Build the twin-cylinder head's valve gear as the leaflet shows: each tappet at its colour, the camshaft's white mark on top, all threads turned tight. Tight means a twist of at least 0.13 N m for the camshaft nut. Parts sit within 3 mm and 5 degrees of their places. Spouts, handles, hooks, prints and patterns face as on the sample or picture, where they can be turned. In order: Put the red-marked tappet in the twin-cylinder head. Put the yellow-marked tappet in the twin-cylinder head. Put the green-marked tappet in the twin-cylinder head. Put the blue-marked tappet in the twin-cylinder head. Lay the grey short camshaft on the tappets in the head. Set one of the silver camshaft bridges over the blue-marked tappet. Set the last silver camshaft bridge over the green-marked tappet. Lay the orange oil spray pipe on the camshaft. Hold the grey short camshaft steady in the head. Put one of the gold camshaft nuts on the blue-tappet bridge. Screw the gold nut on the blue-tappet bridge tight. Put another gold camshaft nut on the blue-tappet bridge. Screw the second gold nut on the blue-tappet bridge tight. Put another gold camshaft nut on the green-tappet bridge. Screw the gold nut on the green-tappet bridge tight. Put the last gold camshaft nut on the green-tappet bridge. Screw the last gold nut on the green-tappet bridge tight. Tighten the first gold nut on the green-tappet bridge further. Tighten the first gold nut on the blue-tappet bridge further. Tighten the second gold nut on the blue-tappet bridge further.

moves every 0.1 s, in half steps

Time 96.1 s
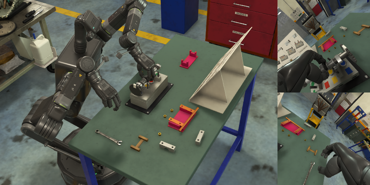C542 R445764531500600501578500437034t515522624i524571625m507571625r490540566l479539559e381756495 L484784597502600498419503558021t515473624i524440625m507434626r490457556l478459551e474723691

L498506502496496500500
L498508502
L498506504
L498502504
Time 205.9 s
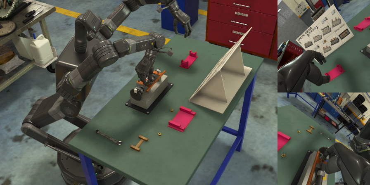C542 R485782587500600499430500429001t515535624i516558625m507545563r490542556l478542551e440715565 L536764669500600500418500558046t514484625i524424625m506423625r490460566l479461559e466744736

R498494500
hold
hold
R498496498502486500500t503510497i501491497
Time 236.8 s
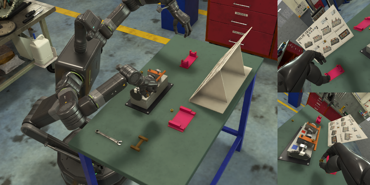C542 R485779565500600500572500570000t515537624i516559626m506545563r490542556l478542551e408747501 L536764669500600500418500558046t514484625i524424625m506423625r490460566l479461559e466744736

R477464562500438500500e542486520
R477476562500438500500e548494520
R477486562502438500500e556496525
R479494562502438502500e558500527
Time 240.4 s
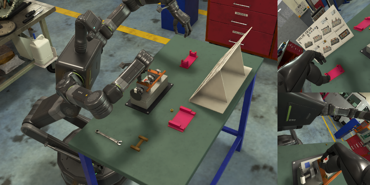C542 R475781595499600500480499598000t515536624i517558626m506545563r490543556l478542551e433748515 L536764669500600500418500558046t514484625i524424625m506423625r490460566l479461559e466744736

R496502500498522498500
R496500498500546500500e464484481
R496500498500570500500
R496500498500590500500
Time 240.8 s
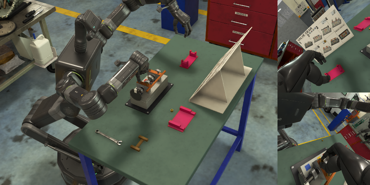C542 R475781594500600499511501599000t514536624i517558625m506545563r490543556l478542551e426744511 L536764669500600500418500558046t514484625i524424625m506423625r490460566l479461559e466744736

R496500498500600500500t504515495e433448490
R496500498500600498500
R496500500500598498500
R496500500500594500500e460418541
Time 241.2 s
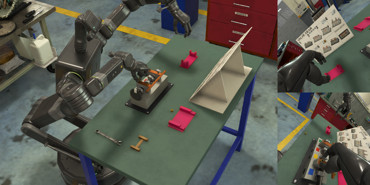C542 R474781594500600500574500567000t514536624i517558625m506545563r490543556l478542551e414732512 L536764669500600500418500558046t514484625i524424625m506423625r490460566l479461559e466744736

R496500500500594500500
R496500500498596500500e492424568
R496500500498602500500e531454563
R498500500498608500500e569480560
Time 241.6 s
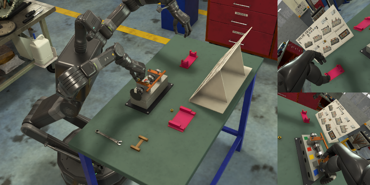C542 R474781594499600500600501504000t514537624i517558626m506545563r490543556l478542551e413718524 L536764669500600500418500558046t514484625i524424625m506423625r490460566l479461559e466744736

R498500500498614498500e597500567
R498500500498616498500t504514495i501486495e587492584
R498500502498618500500
R498500502498620500500
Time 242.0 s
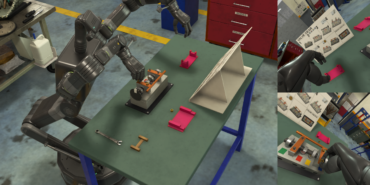C542 R474781594500600501570501429000t515536624i516558625m506545563r490543556l478542551e428715540 L536764669500600500418500558046t514484625i524424625m506423625r490460566l479461559e466744736

R498500500498620500500e536478599
R498500500500618500500e524482590
R498500500500618500500
R500500498500620500500e525502562
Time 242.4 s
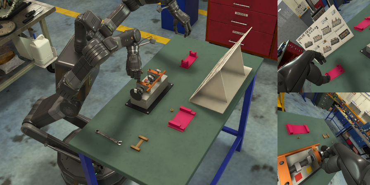C542 R474781595501600500491501400000t515536624i516558625m506545563r490543556l478542551e434711558 L536764669500600500418500558046t514484625i524424625m506423625r490460566l479461559e466744736

R500500498500608502500e513498557
R498500498498592502500e485478579
R498498498500562500500e477476574
hold
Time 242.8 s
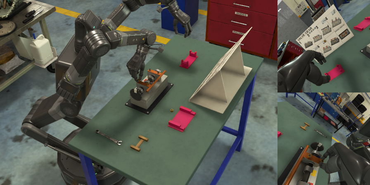C542 R474781595500600499432500426000t515536624i516558625m506545563r490543556l478542551e432708572 L536764670500600500418500558046t514484625i524424625m506423625r490460566l479461559e466744736

R498500498502508500500t504515495
hold
R498498498500500500500t504514496i502488496
R498498498500490500500t502507498i501494498
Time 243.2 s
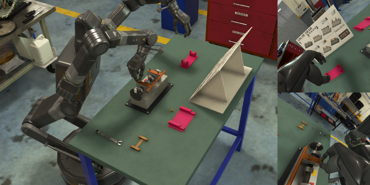C542 R474781595500600500430500429000t516536624i516558625m506545563r490543556l478542551e432708573 L536764669500600500418500558046t514484625i524424625m506423625r490460566l479461559e466744736

R498498498500476500500t500499500i500500499e505504486
R498498498500450500500i500501500e513512461
R498500496500422500500t500498500i500501500
R498498498500400500500t500498500i500502500
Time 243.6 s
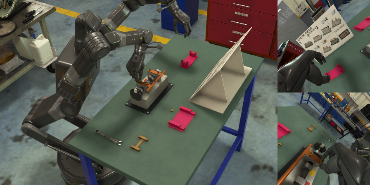C542 R474781594500600500459500409004t516534624i516560625m506545563r490543556l478542551e432709566 L536764669500600500418500558046t514484625i524424625m506423625r490460566l479461559e466744736

R496496500500390500500t500497500i500503500e481498446
R496498500500388500500t499497500i499503500e493514419
R498500498502386500500m500500501r500500501l500500501
R498500498502386500500m500499505r500498503l500498504
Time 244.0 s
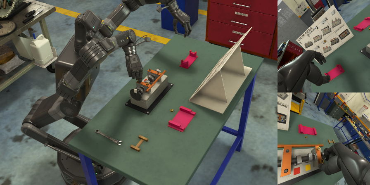C542 R474781595500600500538500408009t515530625i515563625m506545563r490543556l478542551e429710551 L536764669500600500418500558046t514484625i524424625m506423625r490460566l479461559e466744736

R498498498500386498500i500501500m500499504r500497504l500499503e489550391
R498496498500388498500m500499507r500497504l501498505
R498498498500388500500r500499506l501500503
R498498500500386500500l500500503
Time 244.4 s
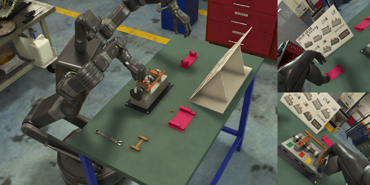C542 R474781594500600500594500467009t515530625i515564625m507543570r490540562l478540556e426722528 L536764669500600500418500558046t514484625i524424625m506423625r490460566l479461559e466744736

R498500500500386500500m500501503l500500502e470584403
R498500498502390500500m500500502r500500502
R498498498502396500500m500500502r500500501l501500501
R500498498500398500500m500500502l501500501e510592457
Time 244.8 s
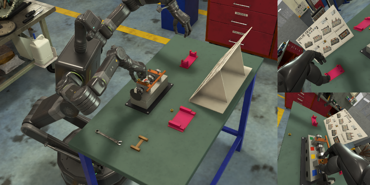C542 R474781594500600500590500544009t515530625i515564625m507543573r490540566l478540558e422740511 L536764669500600500418500558046t514484625i524424625m506423625r490460566l479461559e466744736

R500500500500396500500e542610476
R500502500500392502500l500499501e555608493
R500500500500388502500
R498496502502390500500
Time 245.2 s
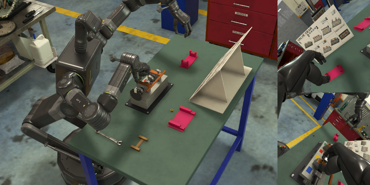C542 R475781594499600499532501595009t515530625i515564625m507544574r490540566l479539559e431759509 L536764669500600500418500558046t514484625i524424625m506423625r490460566l479461559e466744736

R496500502502404500500
R498500500500428500500
R498498500500460500500e524504520
hold
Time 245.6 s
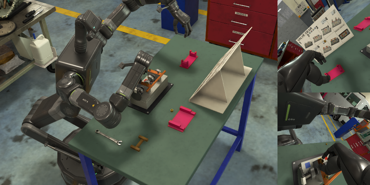C542 R475781595499600500480500598009t515530625i515564625m507544574r490540566l478539560e441764515 L536764669500600500418500558046t514484625i524424625m506423625r490460566l479461559e466744736

hold
hold
hold
hold
R500500498
